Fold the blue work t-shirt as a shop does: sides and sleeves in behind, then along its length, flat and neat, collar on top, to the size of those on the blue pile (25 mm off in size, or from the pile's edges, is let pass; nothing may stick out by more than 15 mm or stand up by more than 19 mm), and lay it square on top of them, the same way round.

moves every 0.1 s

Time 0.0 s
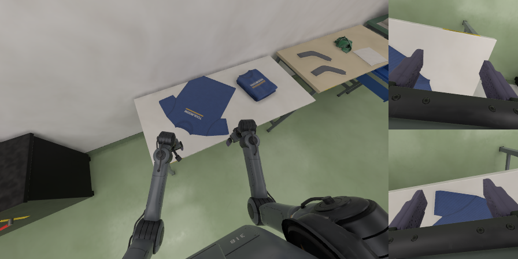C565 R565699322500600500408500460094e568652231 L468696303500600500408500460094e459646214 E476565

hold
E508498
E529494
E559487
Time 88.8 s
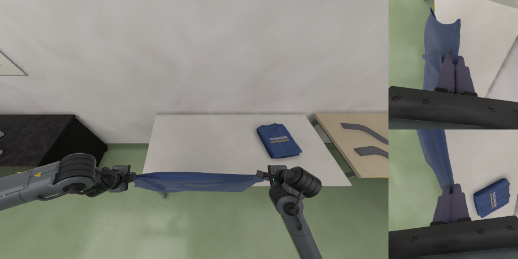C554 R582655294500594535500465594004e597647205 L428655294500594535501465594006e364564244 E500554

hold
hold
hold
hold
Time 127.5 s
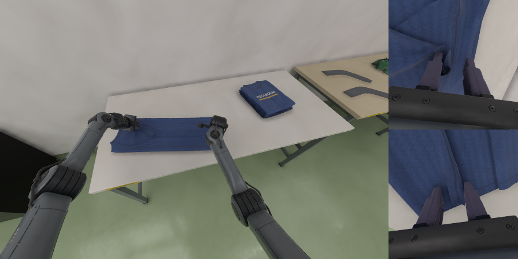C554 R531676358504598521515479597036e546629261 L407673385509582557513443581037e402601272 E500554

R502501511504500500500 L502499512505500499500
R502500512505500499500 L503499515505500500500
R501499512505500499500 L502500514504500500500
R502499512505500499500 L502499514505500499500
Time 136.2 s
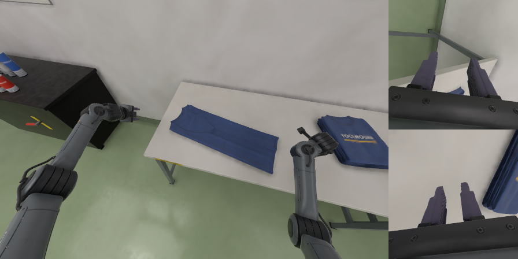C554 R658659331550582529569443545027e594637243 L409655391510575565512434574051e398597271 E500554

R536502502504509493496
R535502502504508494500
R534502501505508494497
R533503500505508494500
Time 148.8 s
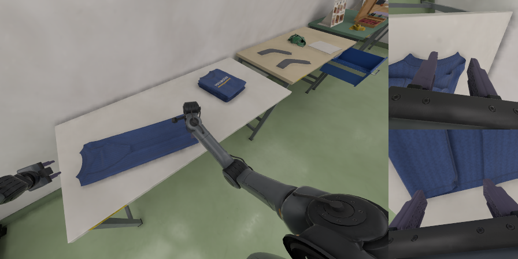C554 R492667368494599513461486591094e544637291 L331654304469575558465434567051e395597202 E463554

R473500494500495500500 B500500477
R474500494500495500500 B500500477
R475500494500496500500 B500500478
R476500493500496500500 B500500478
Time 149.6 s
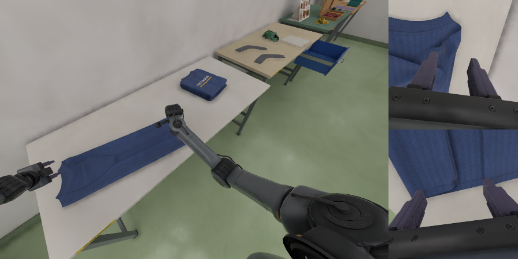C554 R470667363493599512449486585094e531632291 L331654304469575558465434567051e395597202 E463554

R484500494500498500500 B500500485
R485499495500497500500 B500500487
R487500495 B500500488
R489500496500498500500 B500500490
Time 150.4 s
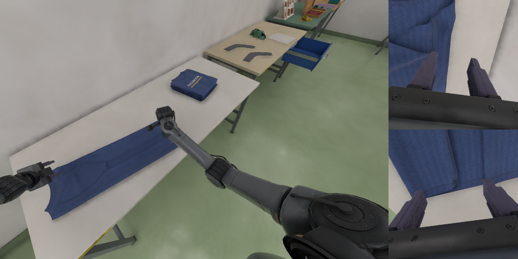C554 R461667359492599511444486582094e525629290 L331654303469575558465434567051e395597202 E463554

hold
hold
E510501
E535502
E568505
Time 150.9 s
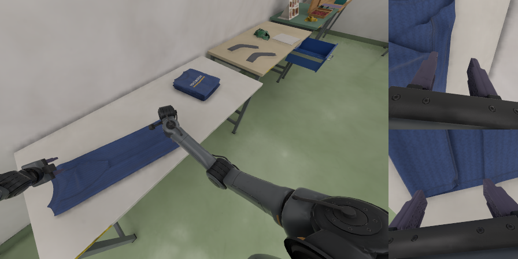C554 R467667361493599512448486584094e528629288 L334654311472575559468434568051e393597207 E465555

E599507
E617508
E618508
E601507
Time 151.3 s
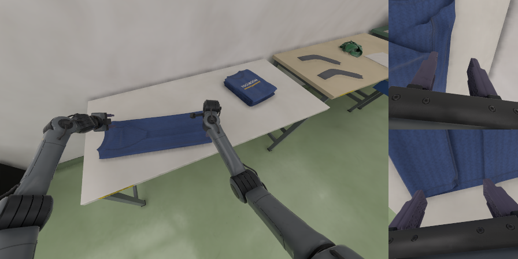C556 R527667362499599514491486599094e550628270 L387654377501575566501434575051e393597257 E492556

E570505
hold
hold
hold
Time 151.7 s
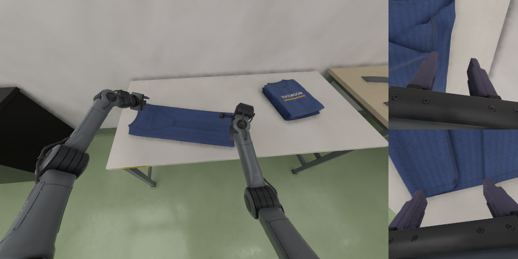C557 R558666353502599514514486598094e558628258 L424654400516575564519434573051e402596282 E505557

hold
hold
hold
L500500499500500500503
R499501500 L498502497498500501500
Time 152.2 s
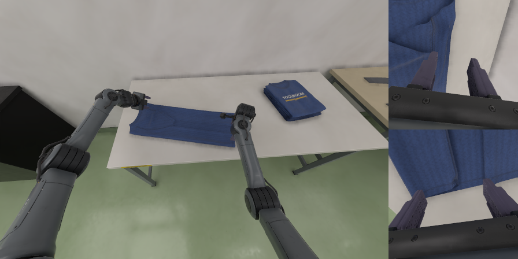C557 R558666352502599514515486598094e558628257 L425654400517575564519434573051e402596282 E506557

R499501500499500500500 L495504494495499501506
R499501499 L494504492493499501500
R499501500499500500500 L494505490493499501504
R499503499498500500500 L493506489492499502500
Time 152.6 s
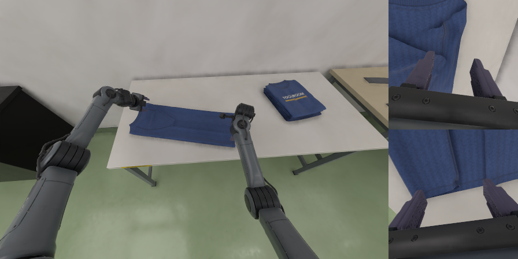C557 R558667352502599512515487598094e558628258 L423655397515581557520441579061e403594283 E506557

R499503499498500501500 L492507488491498502505
R498502500498500501500 L492506488491498502500
R498502499498500500500 L492507487490499502505
R498503499498500500500 L491508486489499502500
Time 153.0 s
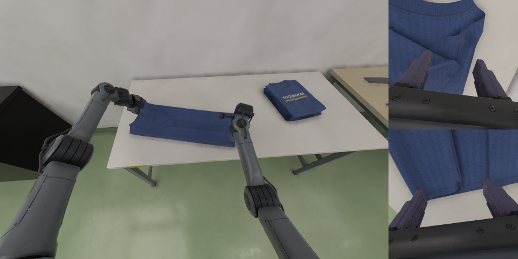C557 R557668352501600509515491598094e557627259 L419659391511589543519455587071e408590286 E506557

R499503499498500500500 L490507486489498502505
R499502500498500500500 L490507487490498502500
R499502500498500501500 L491505489492498503500e524483509
R499502499498499501500 L492507487491498503506e508492503
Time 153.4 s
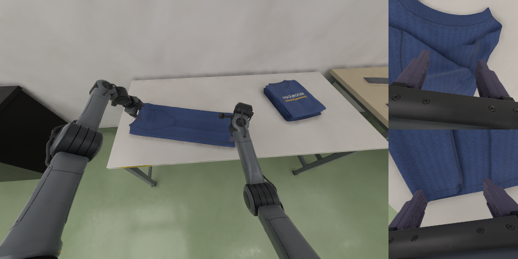C557 R556669352501600506515494599094e557625260 L414662386506595531518468593081e418582291 E506557

R498503498498499500500 L491510483488499502500e498497500
R498503498498500500500 L490511481487499502505e495501499
R498502499498500500500 L490510483488498502500e495506498
R499502500498500500500 L491509484488498503506e496509498
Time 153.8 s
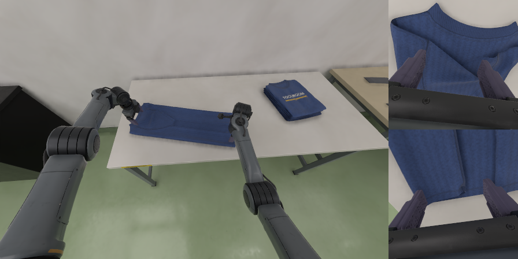C557 R556670351501600503514497599094e556624261 L410666378503599513516487598092e417582291 E506557

R499503499498500501500 L490508484488498503500e497512497
R499504499498500501500 L491509487491498502500e499514497
R498506499 L493512491494499501500e500514497
R498507500 L496513496497500501500e502514497
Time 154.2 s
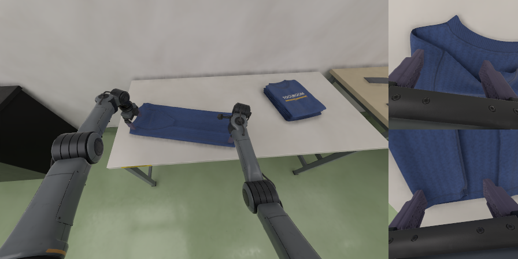C557 R555672351500600500514500599094e556623262 L407671373501600500515500599093e416588289 E506557

R499508500 L497512499e502514497
R499508500 L498512499e501512497
R499508499 L498512499e501510497
R499507500 L499510500e503510498
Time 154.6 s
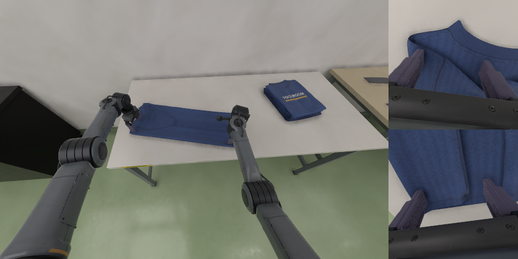C557 R555676350500600500514500599094e555624261 L406676372500600500515500599093e417593288 E506557

R500506500 L500507501e503508498
R500505500 L500506501e503506499
R500505500 L500505500e502505499
R500504500 L500504500e502504499
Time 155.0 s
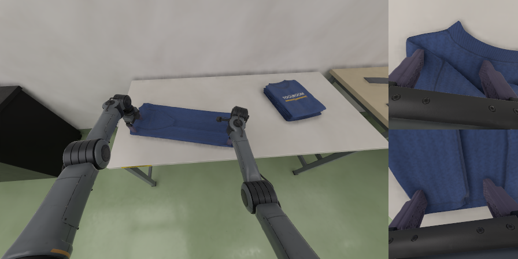C557 R554678351500600500514500599094e554624261 L406678372500600500515500599093e418596287 E506557

Le502503500
hold
hold
R500503498 L499503497501499500500
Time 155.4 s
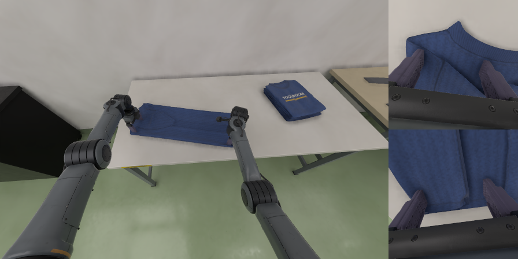C557 R554678351499600500514500599094e554623261 L406678372500600500515500599093e419596287 E506557

R499503497 L498503493
R499503496500499500500 L497503490500499500500
R498503495500498500500 L497503488500498500500
R498503495 L497503487
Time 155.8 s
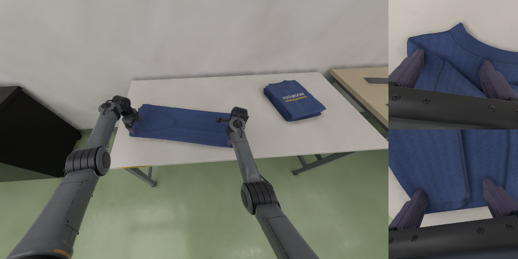C557 R554678350499600500512500599094e554624261 L405678369500600500512500599092e415603284 E506557

R498503494501499500500 L496503485500499499500e493517490
R498503494500498500500 L496503485500498499500e494516490
R497503493500498500500 L495503484500498500500e496518489
R497503493500498500500 L495503483500498500500
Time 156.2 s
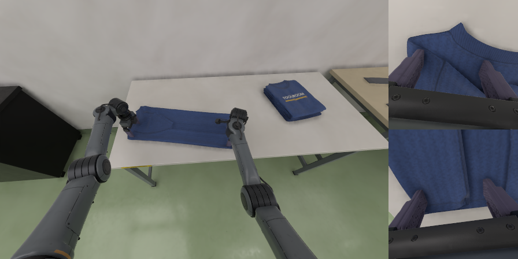C557 R553678348499600500510500600094e554626259 L403678363500600500510500599092e413610279 E506557

R497503493500498500500 L495503482500498500500
R496503493500498499500 L496503482500498500500
R497503493501498499500 L496503483500498500500
R498503495 L497503488
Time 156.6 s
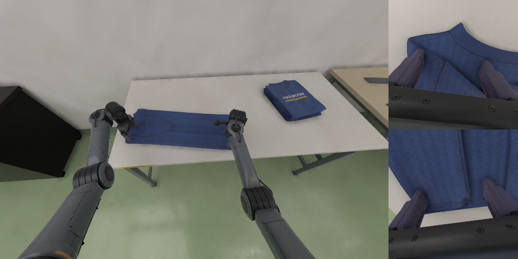C557 R551678346500600500507500600094e555628257 L402678357500600500507500600092e414618275 E506557

hold
L500503498
hold
R500503498500500500500
hold
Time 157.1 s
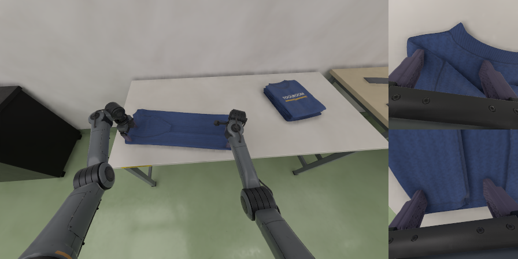C557 R551678346500600500507500600094e555628257 L402678356500600500507500600092e414618274 E506557

Le494495502
Le490488505
R499503498 Le488485506
Le488484506
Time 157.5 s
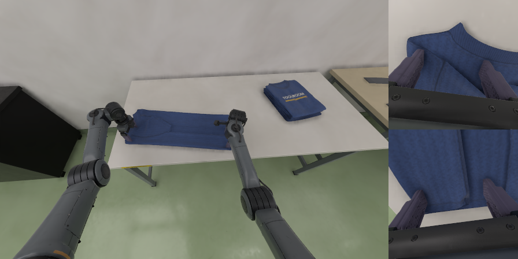C557 R551678346500600500507500600094e555628257 L402678356500600500507500600092e411614277 E506557

Le490484506
Le491485505
Le492485505
Le494485505
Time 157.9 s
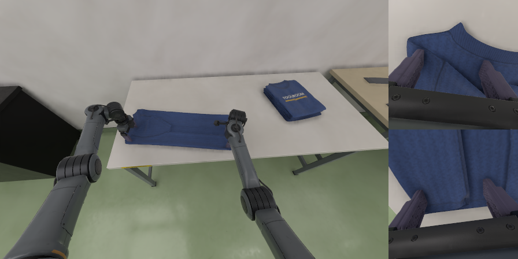C557 R551678346500600500507500600094e555628257 L402678356500600500507500600093e407606280 E506557

Le495486505
Le497487505
Le499488505
Le499489504
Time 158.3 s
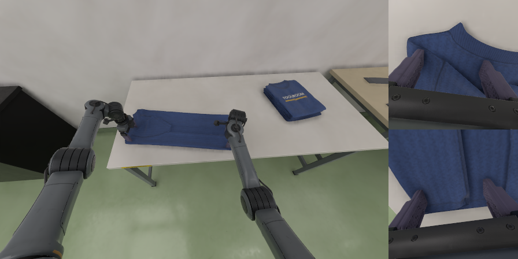C557 R551678346500600500507500600094e555628257 L402678356500600500507500600092e406599282 E506557

Le500490504
Le501491504
Le501493503
Le502493503
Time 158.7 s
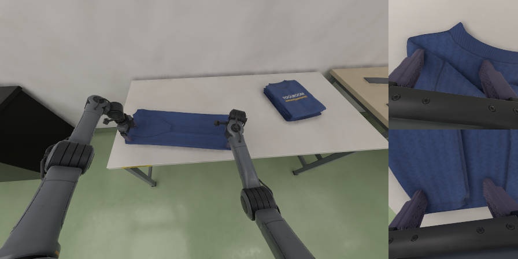C557 R551678346500600500507500600094e555628257 L402678356500600500507500600092e407594285 E506557

L499503499
Le502496502
Le503494503
hold
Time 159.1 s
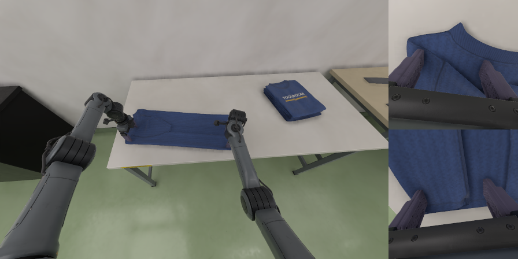C557 R551678346500600500507500600094e555628257 L402678356500600500507500600093e409591286 E506557

Le501497501
hold
Le498498499
hold
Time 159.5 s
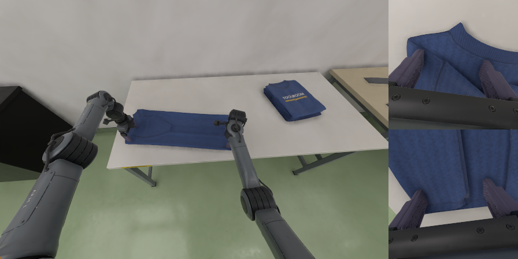C557 R551678346500600500507500600094e555628257 L402678356500600500507500600093e410589287 E506557

Le495497498
L499503498
R499503497501499500500 L498503492500499500500e477499491
R497503494500498500500 L496503486501498500500e461501485
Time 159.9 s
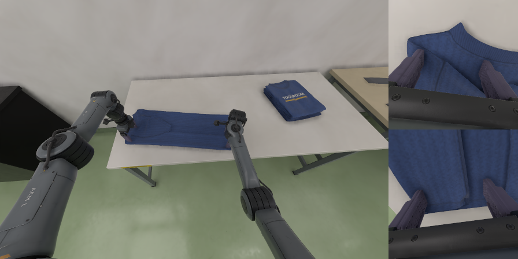C557 R551678346500600500506500600094e554629256 L402678355500600500507500600092e406588286 E506557

R496503492500498500500 L493503481500497500500e461501481
R496503492500498500500 L493503480500497500500e467500482
R496503493500498500500 L495503480500498500500e471502481
R496503493501498500500 L495503480500498500500e475503483
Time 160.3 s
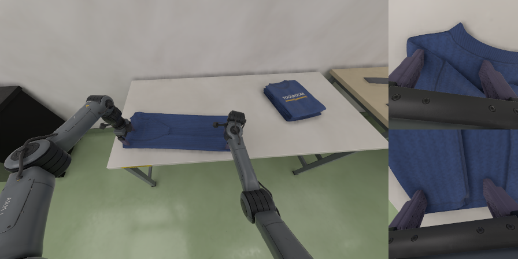C557 R549678343500600499503501600094e555631255 L400678348500600500504500600092e392588279 E506557

R496503493501498500500 L495503480500497500500
R496503492500498500500 L495503479500497500500
R496503493500497500500 L494503480500497500500
R496503493 L494504481
